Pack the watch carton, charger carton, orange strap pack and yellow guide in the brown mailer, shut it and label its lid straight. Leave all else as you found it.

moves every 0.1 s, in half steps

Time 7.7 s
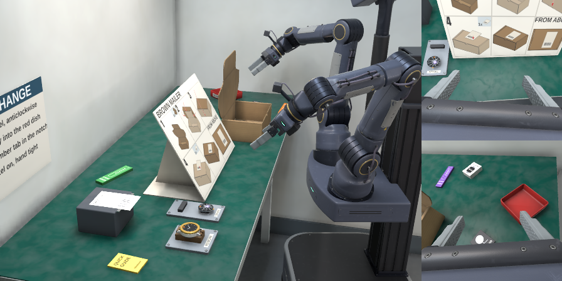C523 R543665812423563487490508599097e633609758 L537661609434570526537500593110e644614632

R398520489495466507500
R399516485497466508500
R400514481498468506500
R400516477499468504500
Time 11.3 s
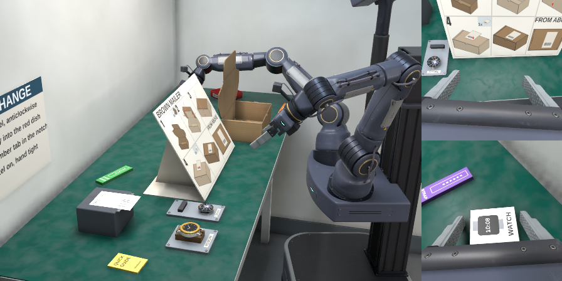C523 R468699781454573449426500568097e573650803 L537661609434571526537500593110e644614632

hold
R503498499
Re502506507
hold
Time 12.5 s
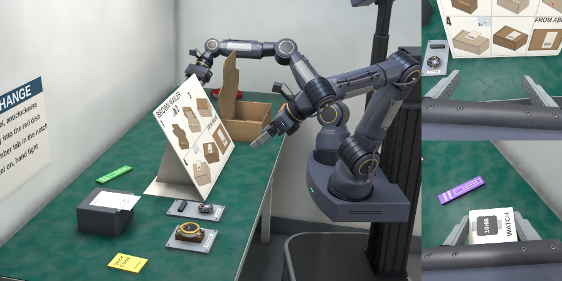C523 R479681784453573451425496566073e585639804 L537661609434571526537500593110e644614632

R609464516509494505500
R609468516509494505500
R607468517509494503500
R608466518509494503500
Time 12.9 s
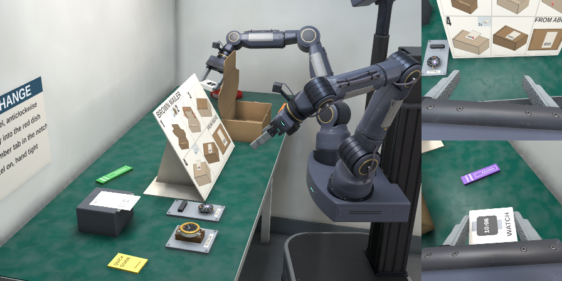C523 R501674788451574454423489563073e607625801 L537661609434571526537500593110e644614632

R611466516509494505500
R610468514509494505500
R610466512509494503500
R609464503508492501500
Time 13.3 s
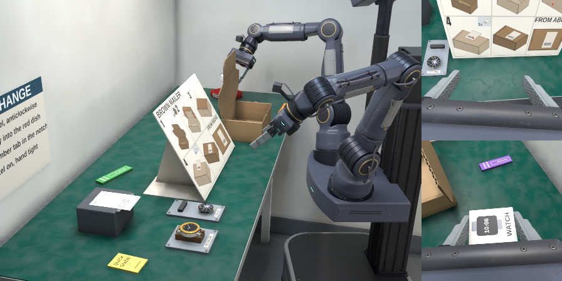C523 R524667791450575457422481559073e626615786 L537661609434571526537500593110e644614632

R610464490506490496500
R605466468503486491500e537480409
R595468443500484483500
R579470422496482475500
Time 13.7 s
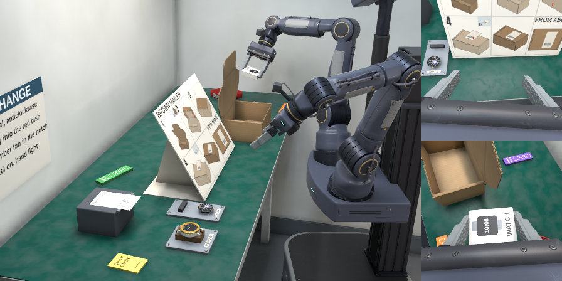C523 R546660785458579456416484552073e635610767 L537661609434571526537500593110e644614632

R563472406494482468500
R548478394492482468500
R535484389492482469500
R520492386490482473500e499500510
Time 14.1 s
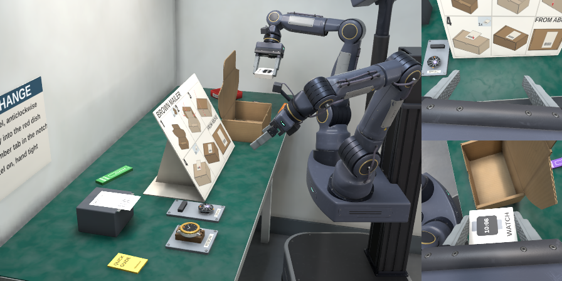C523 R557656764482584449409506541073e639610762 L537661609434570526537500593110e644614632

R504500387488482479500e490500522
R488512392489486490500
R470522394488488498500
R454534403489492507500
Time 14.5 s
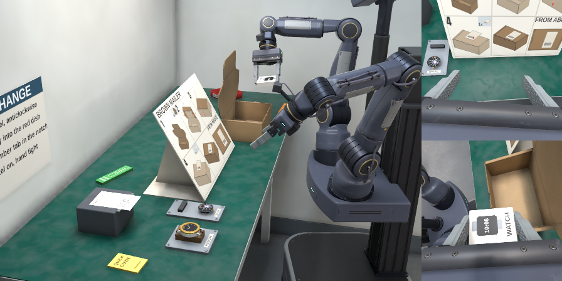C523 R555658741496582442406517530073e635611769 L537661609434570526537500593110e644614632

R441544415488494515500
R434548423491496520500
R430546428489498524500
R434542434489498524500
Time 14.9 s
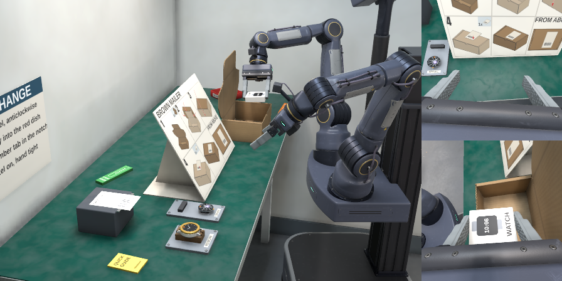C523 R543668724490577437404508526073e620618792 L537661609434570526537500593110e644614632

R449534448491500518500
R466522464495500513500
R485508484497500508500
hold
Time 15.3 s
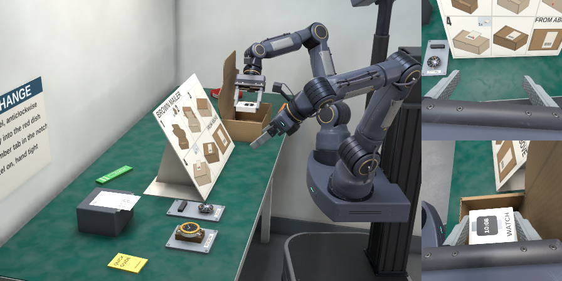C523 R535674715483573433403500525073e610623798 L537661609434571526537500593110e644614632

hold
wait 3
R499498502
hold
hold
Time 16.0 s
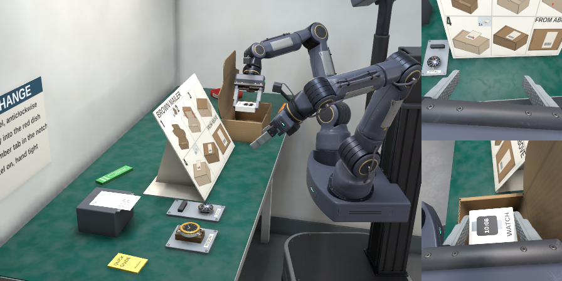C523 R535674716483572433403500525073e609623798 L537661609434571526537500593110e644614632

hold
R502524501
R502550501
R502570501
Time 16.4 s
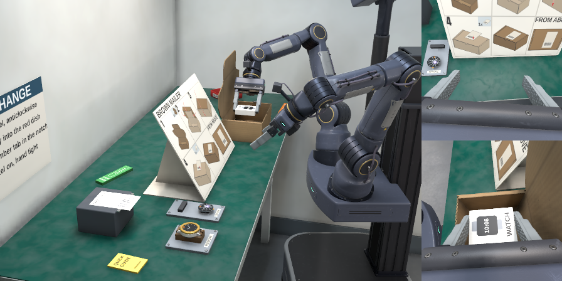C523 R535679716483572433403500525073e608624799 L537661609434571526537500593110e644614632

R502576501e469524521
R503572499
R502560501500498500500
R502544501
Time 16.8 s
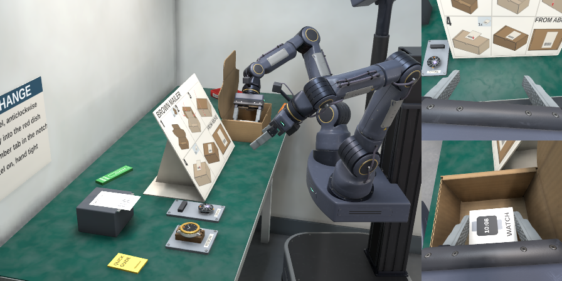C523 R535694715484572433403500524073e602628803 L537661609434571526537500593110e644614632

R502530501
R503514499
hold
hold
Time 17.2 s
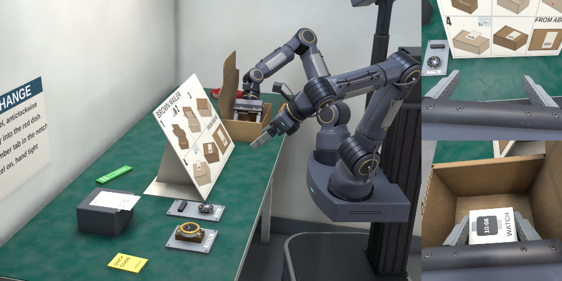C523 R535698715484572433403500524073e600630803 L537661609434571526537500593110e644614632

hold
R502498501500500500512
hold
hold
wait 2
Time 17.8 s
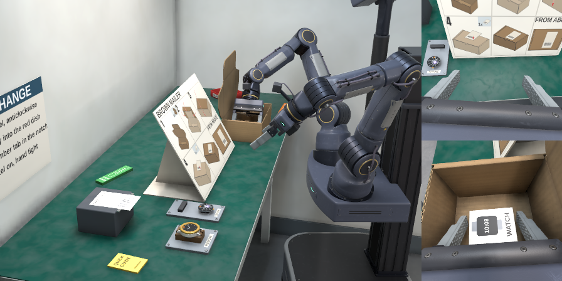C523 R535698715484572433403500524085e600630803 L537661609434571526537500593110e644614632

hold
R502500501
Re508484484
Re513474471
Re513472469
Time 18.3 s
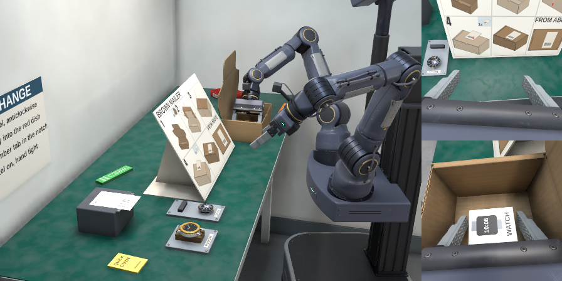C523 R535698715484572433403500524085e601627800 L537661609434571526537500593110e644614632

Re510478472
Re510480472
R502478501
R502450501
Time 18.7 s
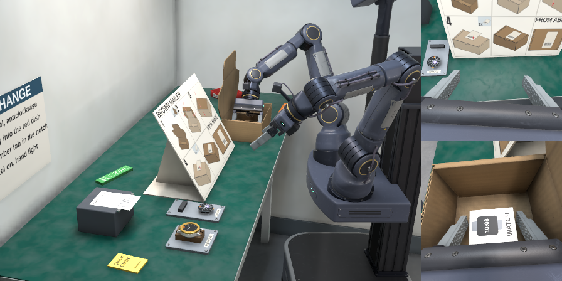C523 R535697715484572433403501524085e604623795 L537661609434571526537500593110e644614632

R502426501
R500410500
R502406505500508500500
R507416517500516500500
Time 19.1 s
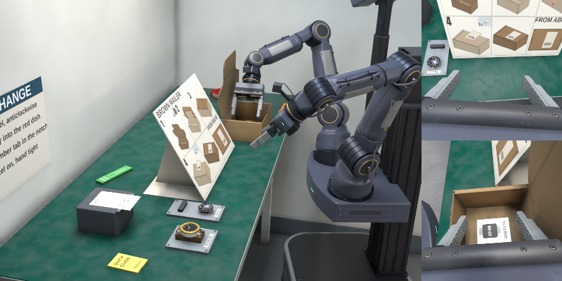C523 R535680716482573433403500526085e612618791 L537661609434571526537500593110e644614632

R510440527502526501500
R509466535502532501500
R510484538500536500500
R511490540501538498500
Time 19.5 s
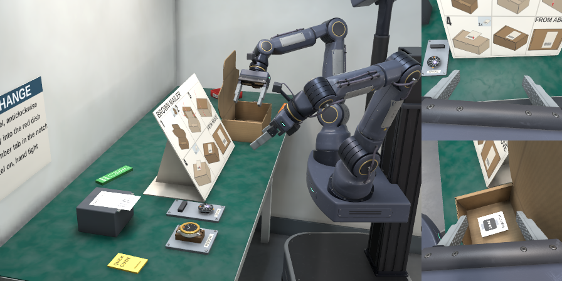C523 R536671723468573439411500546085e628614784 L537661609434571526537500593110e644614632

R513492541503538499500
R513492541502536501500
R514494543502538501500
R514494545503538499500e558496444
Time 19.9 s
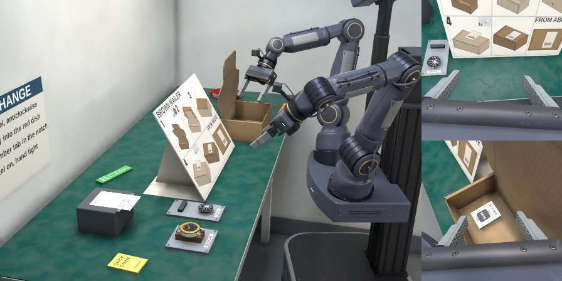C523 R539669731453574451428500569085e642613775 L537661609434571526537500593110e644614632

R513496547503538499500e551498440
R513498552503538499500
R515502554502536501500
R515504559500538500500
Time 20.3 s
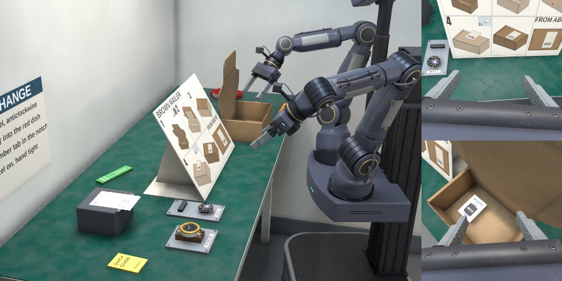C523 R541669742442575467449499586085e652613763 L537661609434571526537500593110e644614632

R516506561500538500500
R515510565502536501500
R516512567502536501500
R517514572501538498500
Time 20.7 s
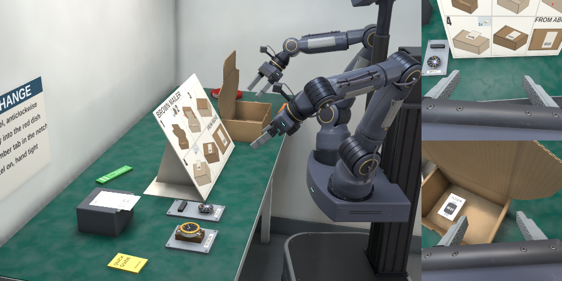C523 R544671755435574484474499597085e658615752 L537661609434570526537500593110e644614632

R517514572501538498500
R516516569500538500500
R515516565500538500500
R515516565500538500500
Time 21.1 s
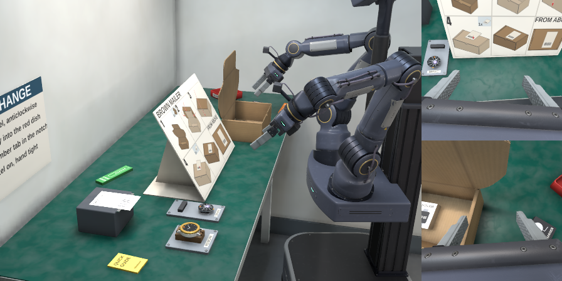C523 R547674770433575502502499600085e658616742 L538661609434570526537500593110e644614632

R515516565499538497500
R515516565499538497500e466500452
R515516565500538500500e461500454
R514516562500536500500
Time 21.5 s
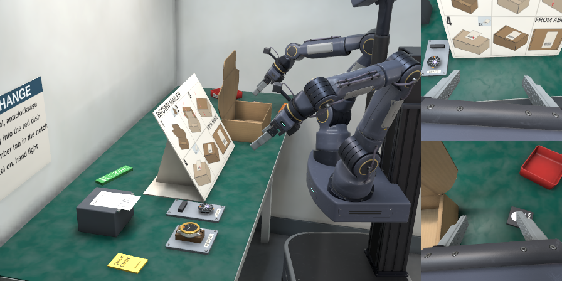C523 R550678783437575520529500596085e652616733 L537661609434570526537500593110e644614632

R514516560499536497500
R516516561499538497500
R515514552498534499500
R511512540498524499500e451502472
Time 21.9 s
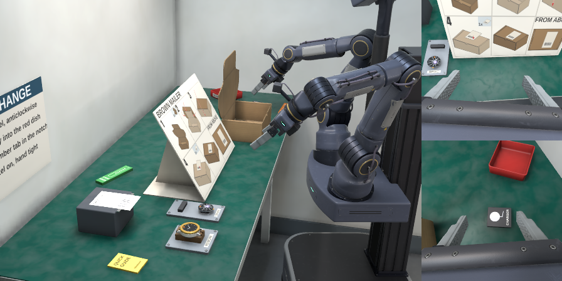C523 R553681795445576534553500585085e642615727 L537661609434570526537500593110e644614632

R506506525500514500500
hold
R501500503500502500500
R502500501
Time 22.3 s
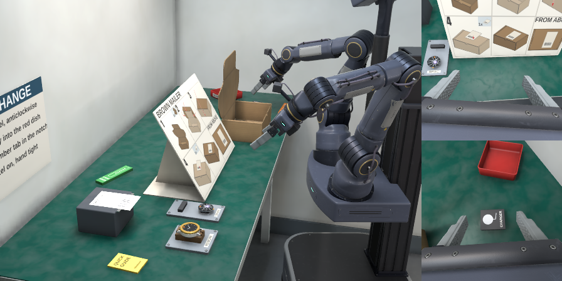C523 R553682799448576537558500581085e637615724 L537661609434570526537500593110e644614632

R500500500500500500497
R494516504500500500500e481498500
R487538512500504500500e457496502
R484556515e443494510
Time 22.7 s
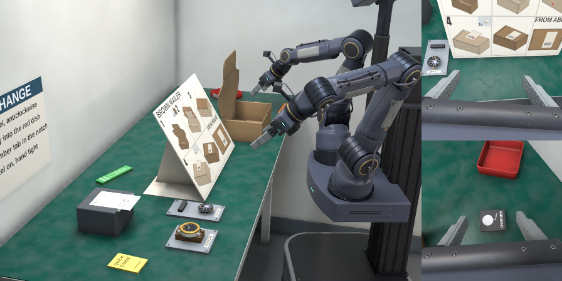C523 R552686800448577538559500580082e633615724 L538661609434570526537500593110e644614632

R484560515500504500500e445492517
R489554513e454492522
R493544508e469492523
R496530505e481494519
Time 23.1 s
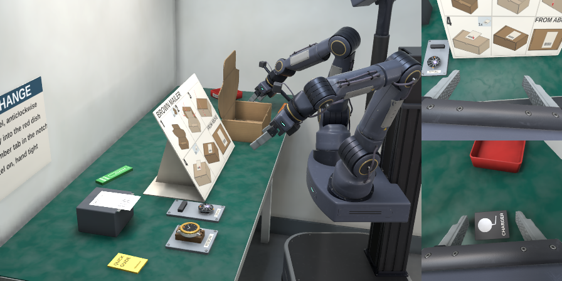C523 R549697802449577539561500579082e623613728 L537661609434570526537500593110e644614632

hold
hold
hold
R502500501500500500471
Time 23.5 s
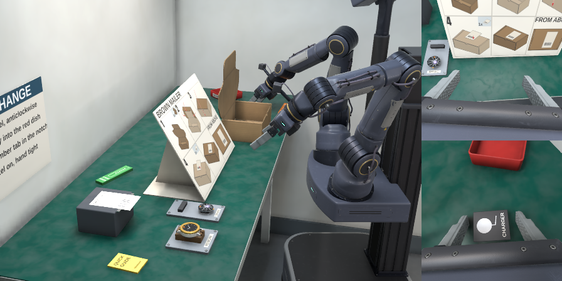C523 R549699802449577539561500579082e622613729 L537661609434570526537500593110e644614632

hold
hold
hold
hold
hold
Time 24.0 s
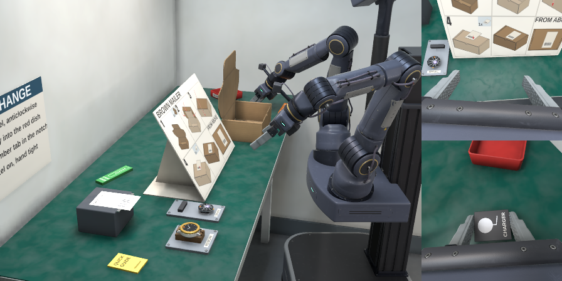C523 R549699802449577539561500579059e622613729 L537661609434570526537500593110e644614632

hold
Re506498506
Re515494518
Re519492524
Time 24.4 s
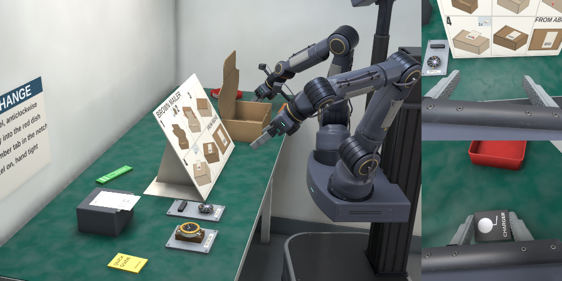C523 R549699802449577539561500579058e623613730 L537661609434570526537500593110e644614632

Re519492524
R503486499e524496511
R505460498e527504484
R505436491498500506500e538510465
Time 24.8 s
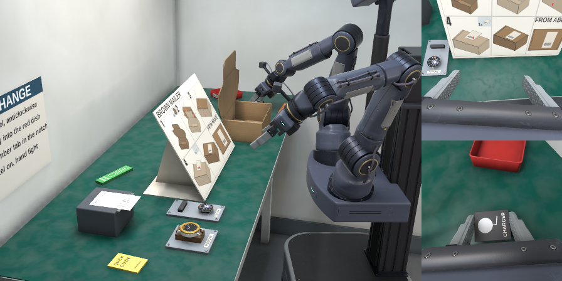C523 R549695802449577539561500579058e628612732 L537661609434571526537500593110e644614632

R503424480497498514500e554514462
R501428468498494523500
R502500501500500500500
hold
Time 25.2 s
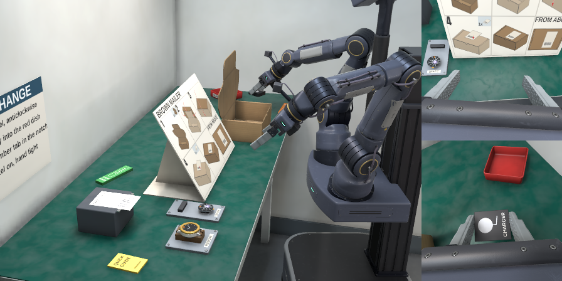C523 R550685798443573538559505580058e636614727 L538661609434570526537500593110e644614632

hold
hold
hold
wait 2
R501498503 B500501500
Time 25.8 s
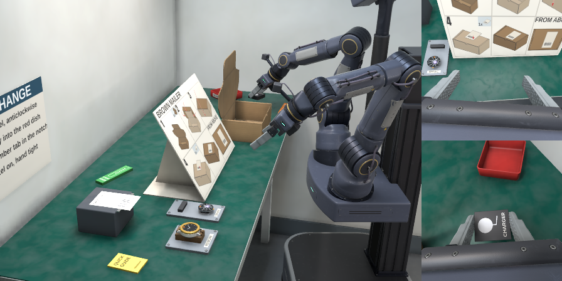C523 R549688800445575538560504580058e634614728 L537661609434570526537500593110e644614632

R501498504 B500502499
R499500504 B500503499
R498500506 B501503498
R500500506500498500500 B501504498
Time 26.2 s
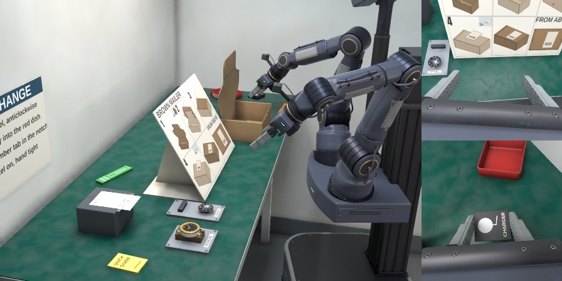C523 R549688800445575538561504580058e633613728 L537661608434570527537500593110e644614631

R499500508 B501505498
R499498508 B500506497
R499498510 B501507497
R498498512500498500500 B501508497
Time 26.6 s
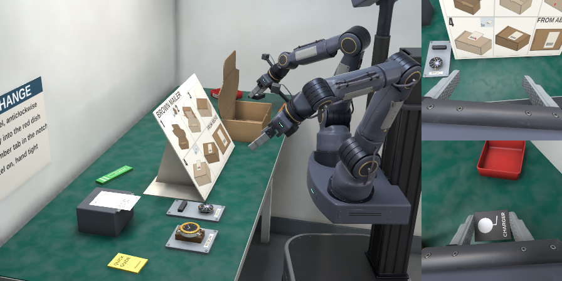C523 R549688800445575538560504580058e633612728 L536661607434570527538500592110e643614628

R497500514 B501509496
R497500514 B501509495
R497500514499498502500 B501510495
R497500514 B501511496
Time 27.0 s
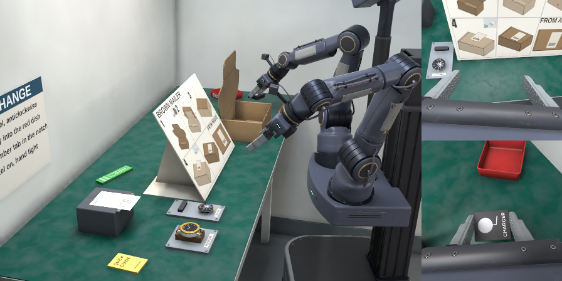C523 R549688800445575538560504580058e632611728 L534661604435570528539500592110e641614624

R499498515500498500500 B501511495
R496498516 B502512494
R495500520500498500500 B502513494
R495500520 B502514494
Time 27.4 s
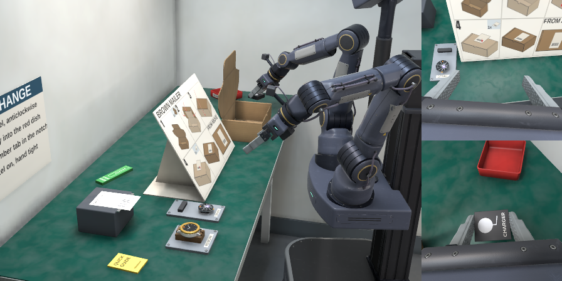C523 R549688800445575538560504580058e631610727 L532661601435570529541500591110e639614619

R498498518500496500500 B501514494
R496498518 B501514494
R495500520 B502515493
R494500521502498501500 B502515493
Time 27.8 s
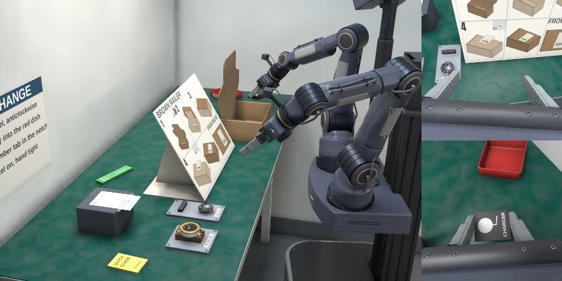C523 R549688799445575538560504580058e630610726 L530661597436570530543500590110e637614613

R494500521500496500500 B502515493
R496498522500496500500 B502516493
R496498524 B502517492
R494498523500498500500 B502517492
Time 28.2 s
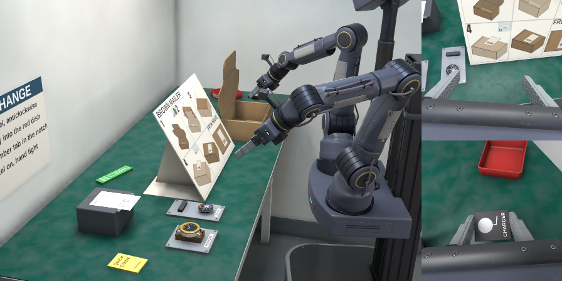C523 R549688799446575538560504580058e629609726 L526661593436570532545500590110e634614606

R494498523500496500500 B502517492
R496500524 B502517493
R496500524501496503500 B502518492
R494500523 B502518492
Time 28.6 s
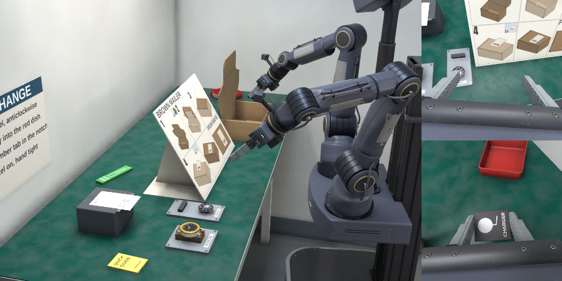C523 R549688799445575538560504580058e628609725 L523661588437570533547500589110e631614599

R493498525500496500500 B502518492
R493498525 B502518492
R494500523500496500500 B502518492
R496500524 B502518492
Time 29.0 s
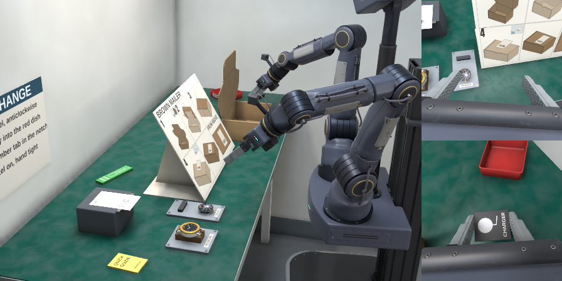C523 R549688799445575538560504580058e628609724 L519661583438570534549500587110e628614592

R496498524500498500500 B502518492
R494498521500496500500 B502517492
R494498523 B502517492
R494500523500498500500 B502517492
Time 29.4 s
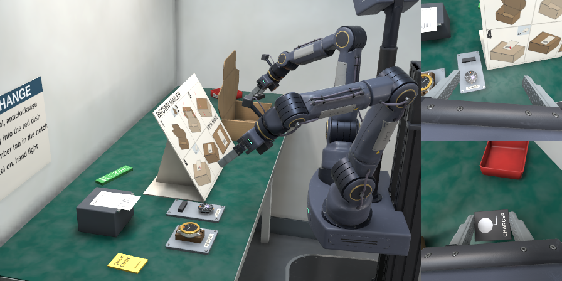C523 R549688799445575537560504580058e628610724 L516661579439570536551500586110e624614585

R494498523500498500500 B502517492
R494498521499496502500 B502517492
R494498521 B502517493
R495500520502496501500 B502516493
